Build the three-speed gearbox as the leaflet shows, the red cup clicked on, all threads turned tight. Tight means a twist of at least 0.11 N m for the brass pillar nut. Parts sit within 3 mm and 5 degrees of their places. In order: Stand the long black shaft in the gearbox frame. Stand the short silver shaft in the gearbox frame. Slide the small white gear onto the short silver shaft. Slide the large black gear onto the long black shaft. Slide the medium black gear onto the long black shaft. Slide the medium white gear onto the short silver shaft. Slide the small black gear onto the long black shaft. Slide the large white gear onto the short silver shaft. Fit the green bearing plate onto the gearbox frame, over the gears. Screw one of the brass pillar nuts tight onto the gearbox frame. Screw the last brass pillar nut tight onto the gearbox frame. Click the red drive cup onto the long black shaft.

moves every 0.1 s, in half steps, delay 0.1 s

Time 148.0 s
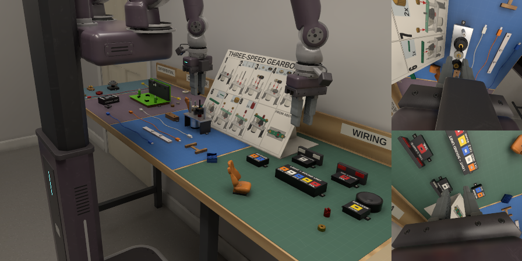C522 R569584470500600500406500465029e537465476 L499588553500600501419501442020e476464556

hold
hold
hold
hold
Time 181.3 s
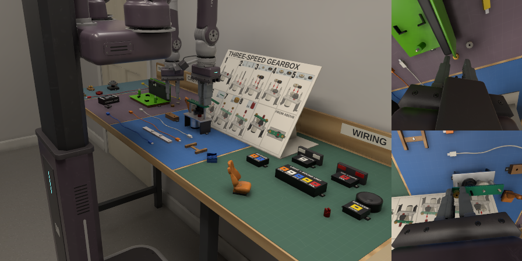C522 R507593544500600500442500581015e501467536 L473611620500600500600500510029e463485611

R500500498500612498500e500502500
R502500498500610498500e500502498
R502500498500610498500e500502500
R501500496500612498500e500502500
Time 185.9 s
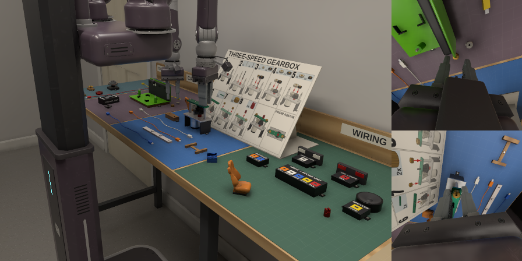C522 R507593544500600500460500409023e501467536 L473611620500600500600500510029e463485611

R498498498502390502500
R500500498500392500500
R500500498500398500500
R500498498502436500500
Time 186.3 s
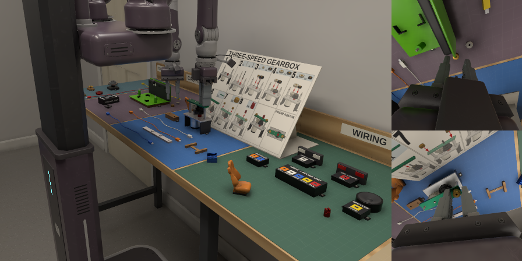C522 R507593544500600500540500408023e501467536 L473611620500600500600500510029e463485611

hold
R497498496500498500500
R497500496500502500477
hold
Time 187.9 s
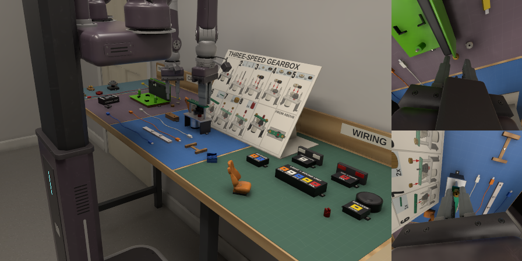C522 R507593544500600501439500421015e502467536 L473611621500600500600500510029e463485611

R501498494498612500500
R501498494498612500500
R501498494498612500500
R498498492498612500500
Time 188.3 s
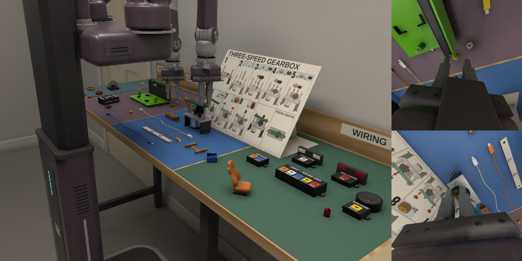C522 R507593544500600501400500491015e502467537 L473611621500600500600500510029e463484611

R498498492498610500500
R498498492500612500500
R496498493500610500500
R496498493500612500500
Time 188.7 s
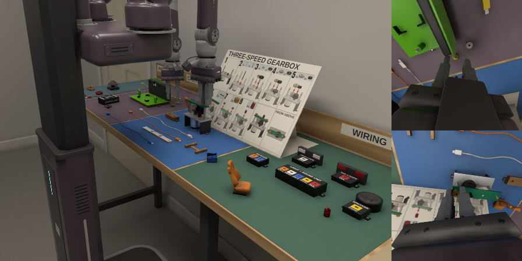C522 R507593544500600500426500567015e501467536 L473611620500600500600500510029e463484611

R497498495498612500500
R497498495498612500500
R497498495500610500500
R495498495500612500500
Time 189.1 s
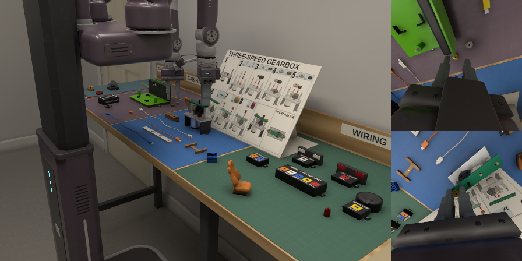C522 R507593544500600500499500600015e501467536 L473611620500600500600500510029e463484611

R495498497500610500500
R495498497500610500500
R497498496500610500500
R497498496500608500500
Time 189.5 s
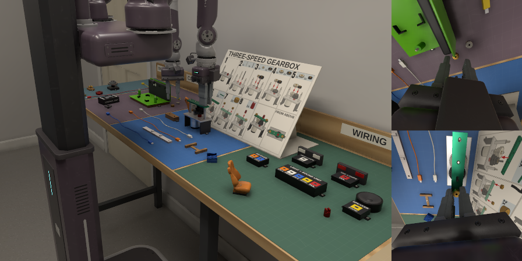C522 R507593544500600501573500568015e501467536 L473611620500600500600500510029e463484611

R498498498498610500500
R498498498498610500500
R498498498500602498500
R500498498500562498500
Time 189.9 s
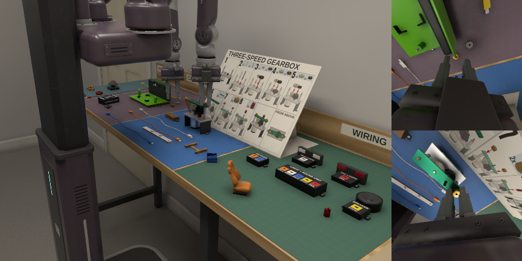C522 R507593544500600500600500492015e502467536 L473611620500600500600500510029e463485611

R500498498500524500500
hold
hold
R500498498500498500510
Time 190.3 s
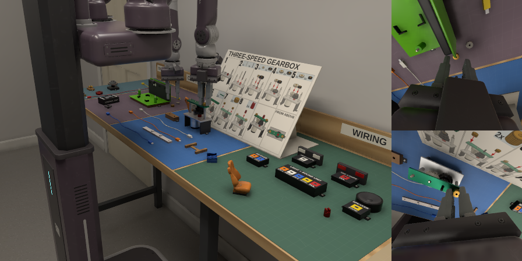C522 R507593544500600500593500465015e501467536 L473611620500600500600500510029e463485611

R500498498500498500508
hold
hold
R500500498500476500500
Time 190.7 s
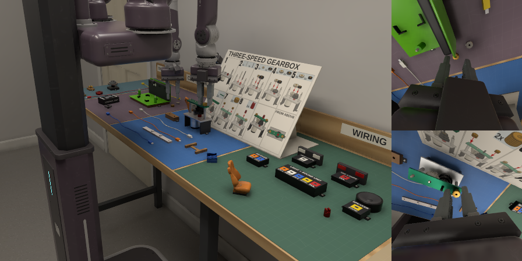C522 R507593544500600500594500465023e502467536 L473611620500600500600500510029e463485611

R500500498502432500500
R498498498502400500500
R497498496500390500500
R500498498500390500500
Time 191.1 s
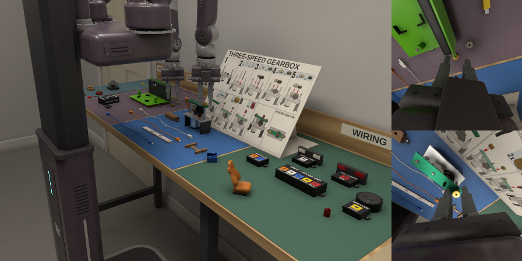C522 R507593544500600500600500508023e501467536 L473611620500600500600500510029e463485611

R500500498500390502500
R500500498500390502500
R498498498500392500500
R498498498500390500500
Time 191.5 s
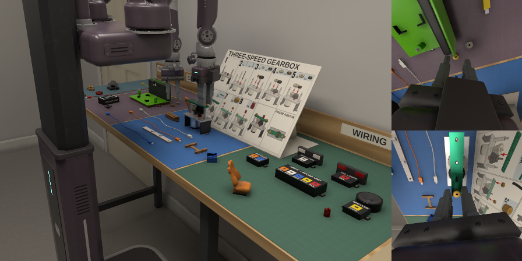C522 R507593544500600500562500578023e502467536 L473611620500600500600500510029e463485611

R498498498500390500500
R500500498500390502500
R500500498500390502500
R499498496502392500500
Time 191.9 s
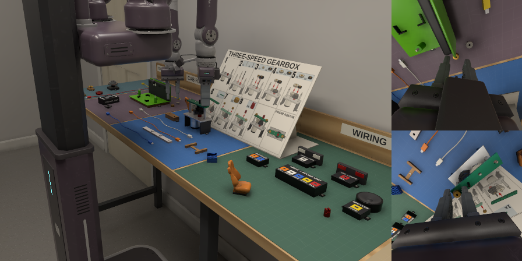C522 R507593544500600500484500599023e501467536 L473611620500600500600500510029e463485611

R498498498502390500500
R498498498500390500500
R498500498500392500500
R498500498500390500500
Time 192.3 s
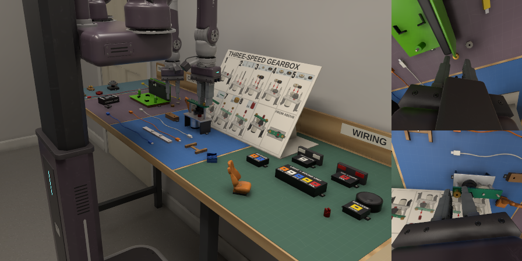C522 R507593544500600500417500556023e501467535 L473611620500600500600500510029e463485611

R500498498500388500500
R500498498500390500500
R498498498500390500500
R498498498500390500500
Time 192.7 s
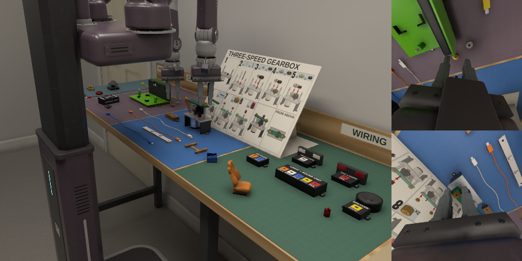C522 R507593544500600500403500477023e501467536 L473611620500600500600500510029e463485611

R500498498500390502500
R500500498500390502500
R500500498502390500500
R500498498502392500500
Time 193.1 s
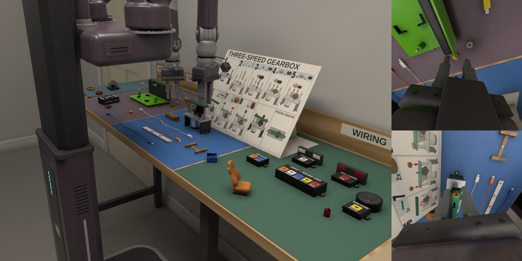C522 R507593544499600500451500413023e502467537 L473611620500600500600500510029e463485611

R497498496500392500500
R498498498500390500500
R498498498502390500500
R500500498502416500500
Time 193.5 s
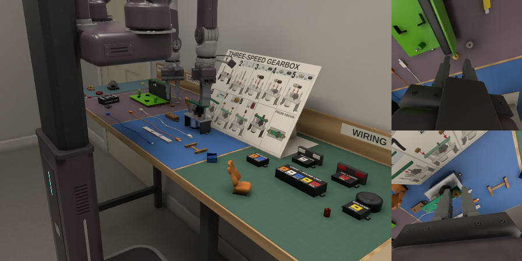C522 R507593544500600500531500405023e501467536 L473611620500600500600500510029e463485611

R500500498500458500500
hold
hold
R498498498502502500477
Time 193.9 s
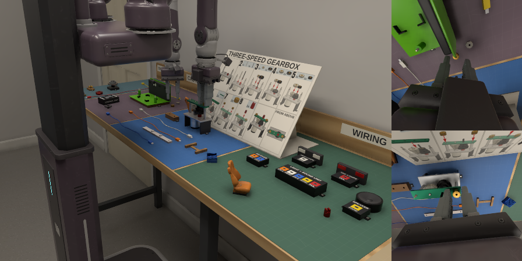C522 R507593544500600500565500424023e501467536 L473611620500600500600500510029e463485611

hold
hold
hold
R500498498500526500500
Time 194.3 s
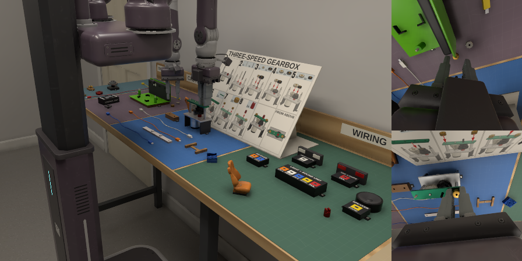C522 R507593544500600500565500424015e501467536 L473611620500600500600500510029e463485611

R500498498500568500500
R500498498500598500500
R500498498500610500500
R500498498498612500500
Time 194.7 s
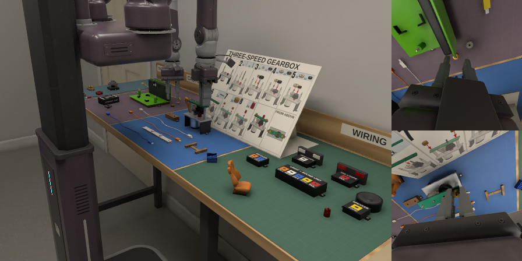C522 R507593544500600500527500404015e501467536 L473611620500600500600500510029e463485611

R499498496498610500500
R499498496500608500500
R499498496500608498500
R499498496498608498500
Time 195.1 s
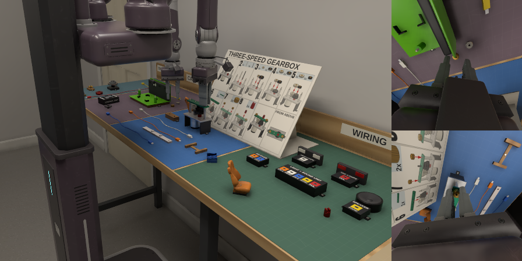C522 R507593544500600501447500415015e501467536 L473611620500600500600500510029e463485611

R499498496498610500500
R499498496500610500500
R499498496500610500500
R499498494500610500500
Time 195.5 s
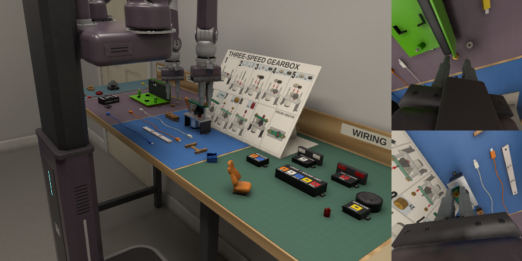C522 R507593544500600500402500481015e501467536 L473611620500600500600500510029e463484611

R499498494500610500500
R499498494498610500500
R499498494498608500500
R499498494500610500500
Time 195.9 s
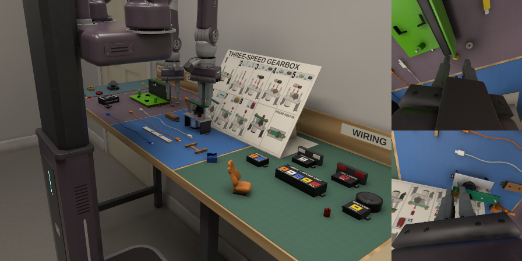C522 R507593544500600500419500559015e502467537 L473611621500600500600500510029e463484611

R499498494500610500500
R497498495500610500500
R497498495500610500500
R497498496500610500500
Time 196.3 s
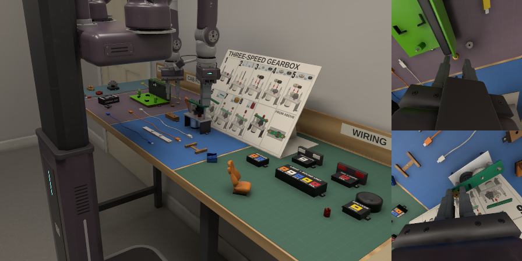C522 R507593544500600500488500599015e501467535 L473611620500600500600500510029e463485611

R497498496498610498500
R497498496498610498500
R497498496500608500500
R497498496500610500500
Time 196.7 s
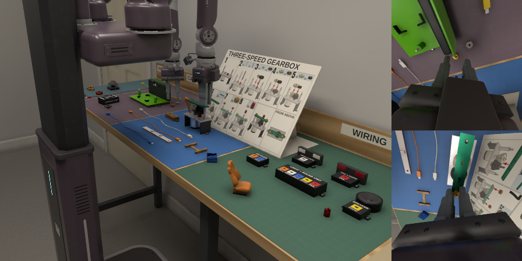C522 R507593544500600500565500576015e501467536 L473611620500600500600500510029e463484611

R499498496500610500500
R499498496500610500500
R499498496500610498500
R499498496500584498500
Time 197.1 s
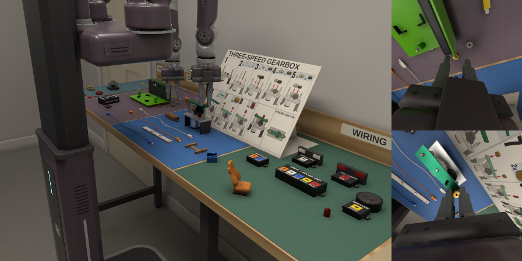C522 R507593544500600500600500504015e501467536 L473611620500600500600500510029e463485611

R499498496500540500500
R499498496500510500500
hold
hold
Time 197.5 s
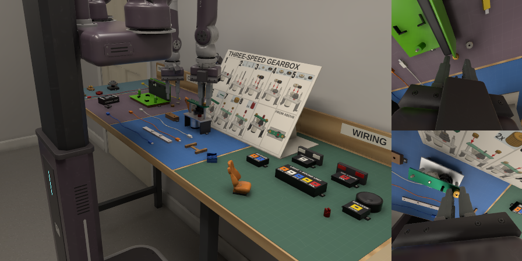C522 R507593544500600501594500465015e501467536 L473611620500600500600500510029e463485611

R499498496500498500510
R499498496500498500508
hold
hold
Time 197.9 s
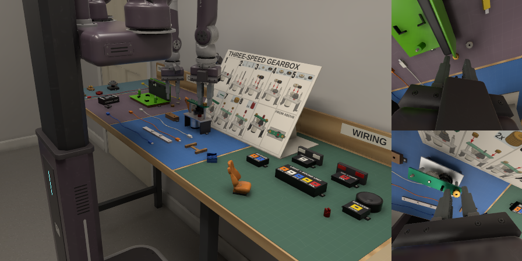C522 R507593544500600501594501465023e501467536 L473611620500600500600500510029e463485611

R500498498500474500500
R500498498500432500500
R498498498500400500500
R498498498500388500500
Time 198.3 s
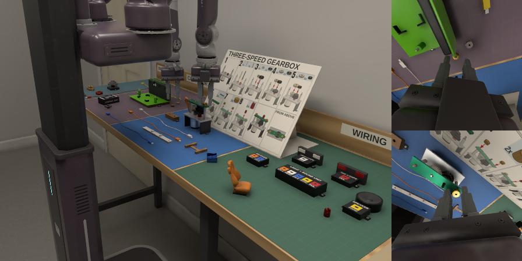C522 R507593544500600500600500498023e501467536 L473611620500600500600500510029e463485611

R500498498500390500500
R500498498500390500500
R498500498500390502500
R498500498500392502500
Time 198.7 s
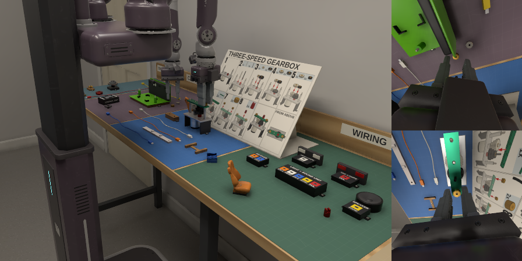C522 R507593544500600500569500573023e501467536 L473611620500600500600500510029e463485611

R500498498502392502500
R500498498502392500500
R498498498500390500500
R498500498500390500500
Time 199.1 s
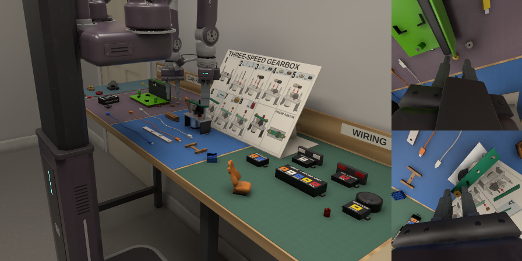C522 R507593544500600500494500600023e501467535 L473611620500600500600500510029e463485611

R498500498500390500500
R500498498500390500500
R497498496500392502500
R498500498500392502500
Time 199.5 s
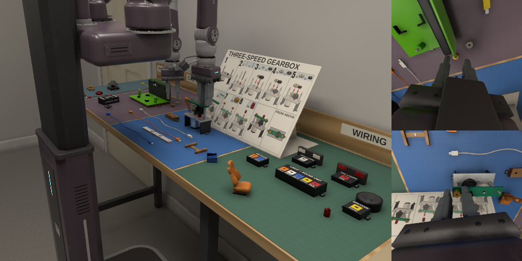C522 R507593544500600500422500563023e502466537 L473611620500600500600500510029e463485611

R500500498502390500500
R500498498502392500500
R498498498500392500500
R498498498500390500500
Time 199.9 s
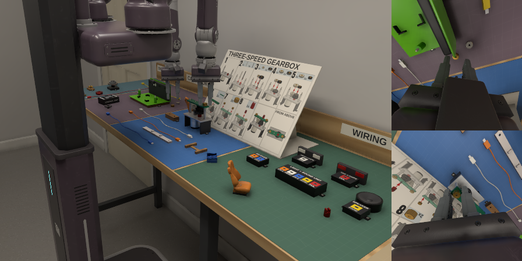C522 R507593543500600500401500486023e502467536 L473611620500600500600500510029e463485611

R500498498500390500500
R500498498500392500500
R500500498500392500500
R498500498502390500500
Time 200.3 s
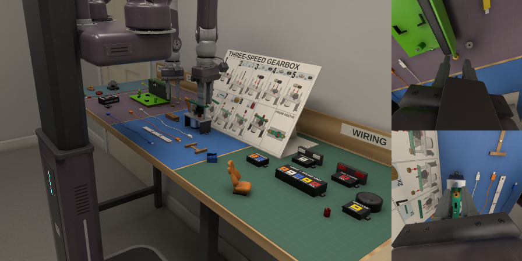C522 R507593544500600500442500418023e501467536 L473611620500600500600500510029e463485611

R498498498502390502500
R500498498500390502500
R499498496500390500500
R499500496502390500500
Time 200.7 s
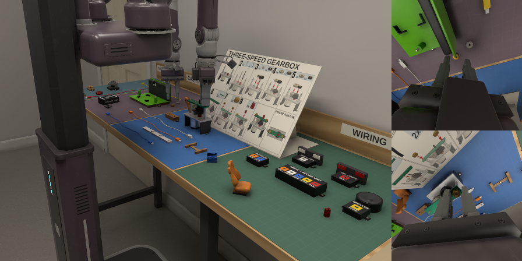C522 R507593544499600500521500402023e502467537 L473611620500600500600500510029e463485611

R498498498502414500500
R498498498500460500500
R500498498500490500500
R500500498
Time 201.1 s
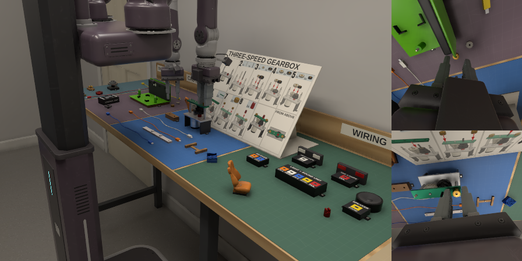C522 R507593544500600500565500424023e501467536 L473611620500600500600500510029e463485611

R500500498500502500477
hold
hold
hold
R500498498500524500500
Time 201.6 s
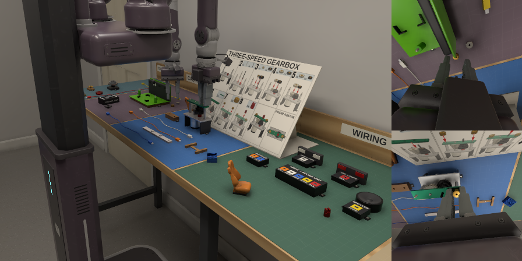C522 R507593544500600500565500424015e502467536 L473611620500600500600500510029e463485611

R500498498500568500500
R500498498500600498500
R500498498500610498500
R499498496500612498500
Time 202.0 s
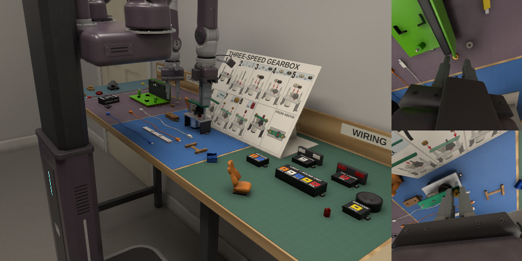C522 R507593544500600500527500404015e502467536 L473611620500600500600500510029e463485611

R499498496498608500500
R499498496498608500500
R499498496498610498500
R499498496498608498500
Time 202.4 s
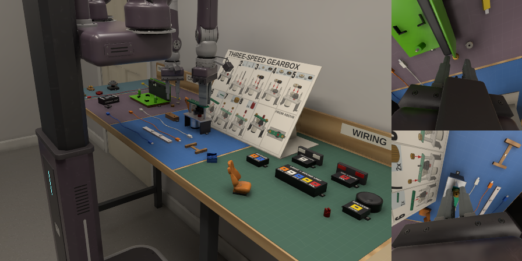C522 R507593544500600500447500415015e502467536 L473611620500600500600500510029e463485611

R499498496500608500500
R499498494500610500500
R499498494500610500500
R499498494498608500500
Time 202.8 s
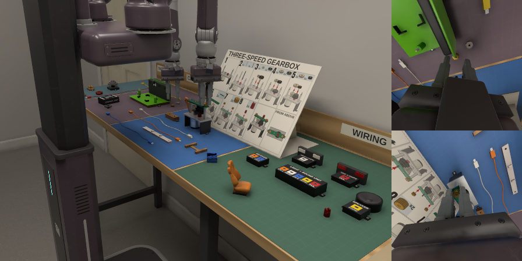C522 R507593544500600501402500482015e502467536 L473611620500600500600500510029e463485611

R499498494498608500500
R499498494498610498500
R499498494498608500500
R497498495500610500500
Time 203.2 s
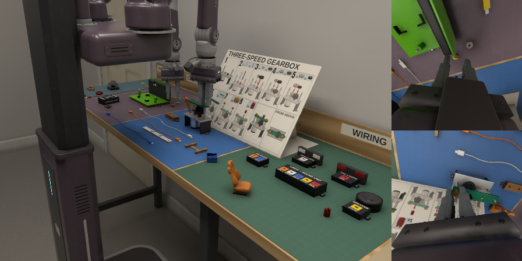C522 R507593544500600500419500559015e503467538 L473611621500600500600500510029e463484611

R497498495500610500500
R497498495500608500500
R497498495500610500500
R497498495500610500500
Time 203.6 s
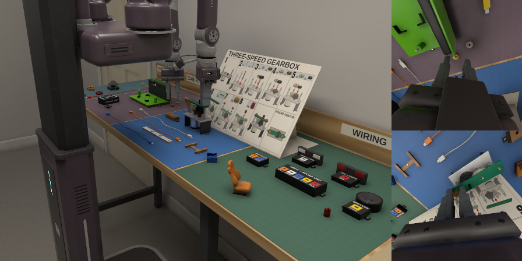C522 R507593544500600500488500599015e501467536 L473611620500600500600500510029e463485611

R497498496498610500500
R497498496498610500500
R497498496500610500500
R497498496500610498500
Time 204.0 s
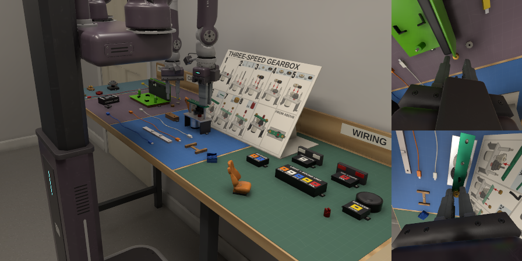C522 R507593544500600500565500576015e501467536 L473611620500600500600500510029e463484611

R497498496500610498500
R499498496500610500500
R499498496500608500500
R499498496500586498500
